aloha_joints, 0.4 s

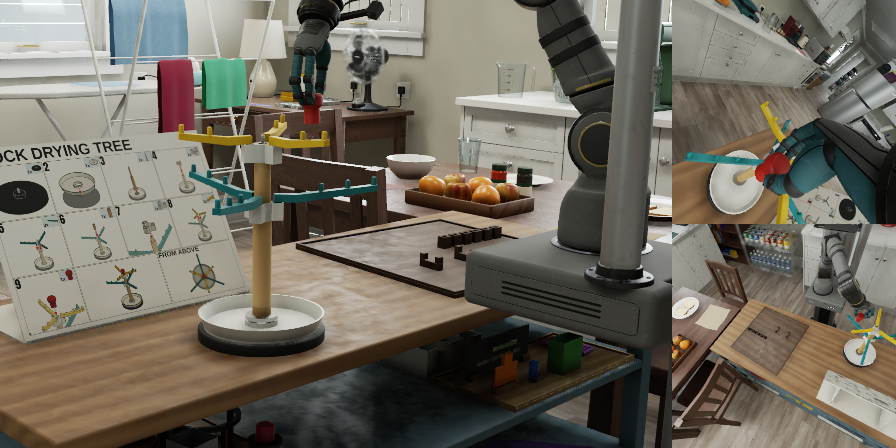R joints -17 21 14 74 32 82 -84, 388 294 355, -3 -2 -100, -37 93 -1, 27, tips 12 18 104, 18 57 105, 3 58 105. Torso joints 579. Base. Camera -714 1361 495, 68 -70 -21, -71 -70 2
[-0.299, 0.362, 0.253, 1.298, 0.551, 1.437, -1.460, 0.33, 0.012, 0.018, 0.104, 0.018, 0.057, 0.105, 0.003, 0.058, 0.105, 0.579, 0.000, 0.000, 0.000]

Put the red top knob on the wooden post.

[-0.479, 0.531, 0.283, 1.067, 0.460, 1.320, -1.276, 0.15, 0.014, 0.035, 0.100, 0.018, 0.047, 0.102, 0.004, 0.052, 0.103, 0.580, 0.000, 0.000, 0.000]
